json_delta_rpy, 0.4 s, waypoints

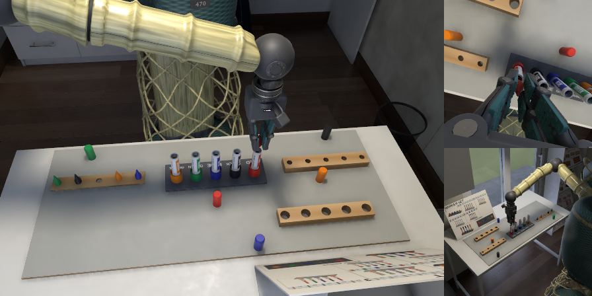R 662 11 158, 0 0 -100, -20 -98 0, 12. Camera 1170 -268 781, -61 22 -76, 32 95 2

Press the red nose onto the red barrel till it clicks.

{"arm": {"position": {"x": 1.0, "y": 0.3, "z": -15.9}, "rotation": {"roll": -0.3, "pitch": -0.1, "yaw": 0.1}, "grip": 0.00}}
